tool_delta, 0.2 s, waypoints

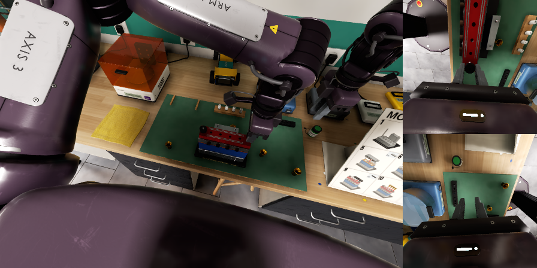R 372 414 328, 0 100 0, -12 0 -99, 24. L 150 423 250, 0 100 0, 24 0 97, 23. Base. Camera 1360, 0 86 51, 100 0 0

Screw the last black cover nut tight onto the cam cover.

R500500500500500500500 L501500505500500500492 B500500500
